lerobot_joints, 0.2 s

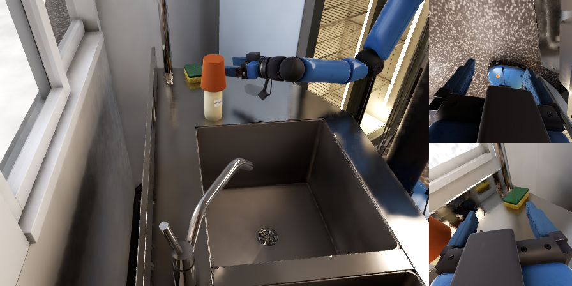R joints 40 12 93 -67 -61 72, 387 -709 413, -10 -97 -21, -99 12 -10, 94. L joints 0 49 66 0 -115 0, 683 216 433, 0 0 -100, 0 -100 0, 94. Torso joints 710. Camera 1369 -288 961, -69 -33 -64, -43 90 0
{"right_j1.pos": 40.1, "right_j2.pos": 12.1, "right_j3.pos": 92.6, "right_j4.pos": -67.1, "right_j5.pos": -61.0, "right_j6.pos": 71.7, "right_grip.pos": 100, "left_j1.pos": 0.0, "left_j2.pos": 49.4, "left_j3.pos": 65.9, "left_j4.pos": 0.0, "left_j5.pos": -115.3, "left_j6.pos": 0.0, "left_grip.pos": 100, "t1.pos": 709.8}

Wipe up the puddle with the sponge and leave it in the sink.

{"right_j1.pos": 45.2, "right_j2.pos": 20.0, "right_j3.pos": 85.9, "right_j4.pos": -58.4, "right_j5.pos": -67.7, "right_j6.pos": 66.5, "right_grip.pos": 57, "left_j1.pos": 0.0, "left_j2.pos": 49.4, "left_j3.pos": 66.0, "left_j4.pos": 0.0, "left_j5.pos": -115.3, "left_j6.pos": -0.1, "left_grip.pos": 100, "t1.pos": 709.8}
